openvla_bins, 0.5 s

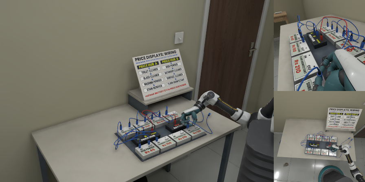R 301 215 1560, -14 94 -30, -99 -12 9, 2, tips 18 34 106, 18 57 108, 7 45 63, -10 43 56, -22 42 51. Base. Camera 899, 2 -91 -42

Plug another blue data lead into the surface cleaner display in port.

129 140 134 132 128 128 0 129 136 121 130 121 121 128 128 127 128 128 127 128 128 128 128 128 128
